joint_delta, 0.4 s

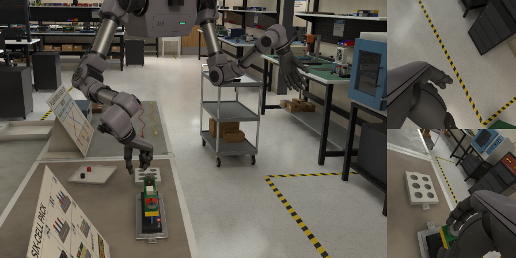R joints 3 33 84 70 -95 -100, 356 -392 133, 0 0 -100, -14 99 0, 41, tips 15 19 125, 23 75 126, 5 74 125, -11 40 66, -27 38 60. L joints 17 0 114 -21 -106 141, 526 348 388, 81 -4 -58, 45 -61 66, 96, tips 15 12 123, 26 -105 124, 5 -106 125, -16 -106 122, -40 -102 103. Torso joints 766. Base. Camera 1444 -1174 672, -69 66 -29, 69 72 2

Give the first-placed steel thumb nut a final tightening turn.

R601374399307350278499t500500500i500500500m500500500r500500500l500500500 L500500500501500500500t500500500 B500500500
